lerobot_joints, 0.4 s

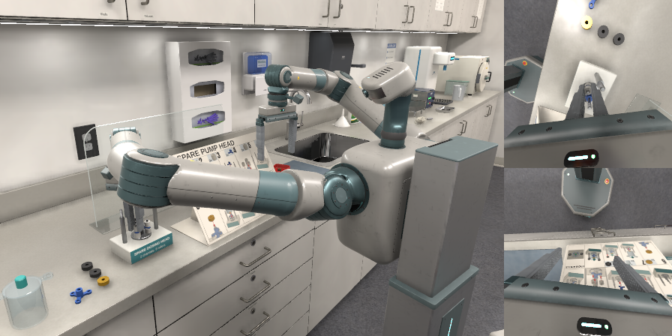R joints 116 6 -79 101 -62 98 -81, 434 80 235, 0 0 -100, 0 100 0, 128. L joints -25 108 26 101 106 -87 -31, 489 572 89, -1 0 -100, 75 66 -1, 16. Torso joints 636. Base. Camera -479 891 615, 75 -57 -34, -61 -79 0
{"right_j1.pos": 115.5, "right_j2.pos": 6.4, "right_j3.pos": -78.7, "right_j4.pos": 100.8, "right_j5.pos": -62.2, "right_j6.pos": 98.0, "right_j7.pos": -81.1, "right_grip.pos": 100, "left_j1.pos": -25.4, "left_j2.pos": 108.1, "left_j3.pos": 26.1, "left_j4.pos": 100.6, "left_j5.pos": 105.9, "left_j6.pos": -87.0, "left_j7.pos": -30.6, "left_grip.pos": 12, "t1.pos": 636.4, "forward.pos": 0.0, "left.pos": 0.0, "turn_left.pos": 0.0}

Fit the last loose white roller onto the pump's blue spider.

{"right_j1.pos": 115.6, "right_j2.pos": 6.3, "right_j3.pos": -78.6, "right_j4.pos": 100.8, "right_j5.pos": -62.1, "right_j6.pos": 98.0, "right_j7.pos": -80.9, "right_grip.pos": 100, "left_j1.pos": -23.9, "left_j2.pos": 106.5, "left_j3.pos": 25.7, "left_j4.pos": 101.1, "left_j5.pos": 105.2, "left_j6.pos": -87.8, "left_j7.pos": -30.9, "left_grip.pos": 7, "t1.pos": 636.3, "forward.pos": 0.2, "left.pos": -0.2, "turn_left.pos": -0.1}
